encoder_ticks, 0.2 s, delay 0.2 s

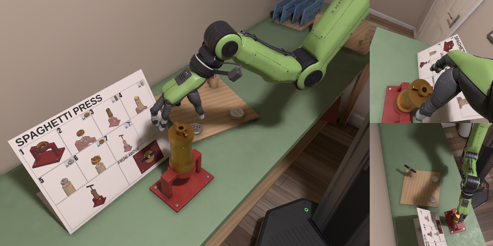R joints 20 2 104 -87 2, 570 -172 271, 0 -1 -100, 100 -5 0, 96, tips 15 -9 124, 23 99 126, 6 103 125, -10 40 66. Torso joints 899. Base. Camera 756 366 796, -25 -68 -68, -94 35 -1
2275,2072,3232,1057,2075,96,15,-9,124,23,99,126,6,103,125,-10,40,66,899,0,0,2048

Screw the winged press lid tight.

2251,2059,3204,1122,1890,82,15,-1,124,24,100,125,6,95,125,-10,40,65,899,0,0,2048
